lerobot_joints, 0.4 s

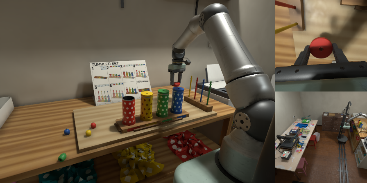R joints 14 38 -6 77 4 64 -29, 619 -187 152, 1 -1 -100, -15 99 -1, 56. Torso joints 468. Base. Camera -148 447 419, 86 -40 -33, -42 -91 1
{"j1.pos": 13.9, "j2.pos": 38.3, "j3.pos": -6.2, "j4.pos": 77.0, "j5.pos": 3.9, "j6.pos": 64.3, "j7.pos": -29.0, "grip.pos": 51, "t1.pos": 467.8, "forward.pos": 0.0, "left.pos": 0.0, "turn_left.pos": 0.0}

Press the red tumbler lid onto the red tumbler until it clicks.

{"j1.pos": 4.3, "j2.pos": 28.9, "j3.pos": -8.2, "j4.pos": 89.7, "j5.pos": 4.3, "j6.pos": 61.4, "j7.pos": -20.2, "grip.pos": 42, "t1.pos": 467.5, "forward.pos": 0.0, "left.pos": 0.1, "turn_left.pos": 0.0}
